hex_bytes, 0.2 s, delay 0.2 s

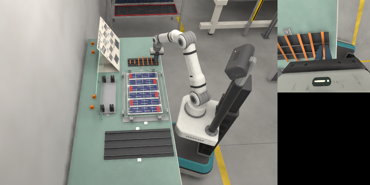R 152 1301 1368, 0 100 1, 100 0 5, 7. Base. Camera 1322, 0 79 61, 100 0 0

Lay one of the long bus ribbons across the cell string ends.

6E17EF6B8800800800F54800800800
